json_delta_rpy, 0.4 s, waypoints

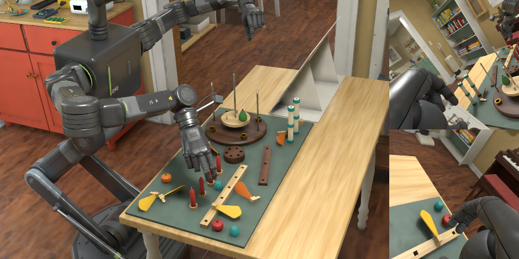R 544 -244 126, 19 0 -98, 60 -79 11, 43, tips 15 18 124, 24 76 125, 6 76 125, -10 40 66, -21 39 59. L 402 452 260, 25 -46 -85, -55 66 -51, 15, tips 15 -26 124, 16 -68 125, 6 -44 74, -10 -40 66, -21 -39 60. Base. Camera 1084 -1247 955, -42 74 -52, 89 45 -8

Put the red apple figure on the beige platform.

{"right": {"position": {"x": 56.7, "y": -93.3, "z": -65.1}, "rotation": {"roll": 3.9, "pitch": -1.5, "yaw": -22.6}, "thumb": {"thumb_x": 0.2, "thumb_y": 0.1, "thumb_z": 0.0}, "ring": {"ring_x": 0.0, "ring_y": 0.3, "ring_z": 0.1}, "little": {"little_x": -0.5, "little_y": 0.0, "little_z": 0.2}}, "left": {"position": {"x": 0.4, "y": 0.0, "z": -0.2}, "thumb": {"thumb_x": 0.1, "thumb_y": 0.1, "thumb_z": 0.0}, "index": {"index_x": -0.1, "index_y": -0.1, "index_z": 0.0}, "middle": {"middle_x": -0.1, "middle_y": 0.0, "middle_z": 0.1}, "little": {"little_x": 0.7, "little_y": 0.0, "little_z": -0.4}}}
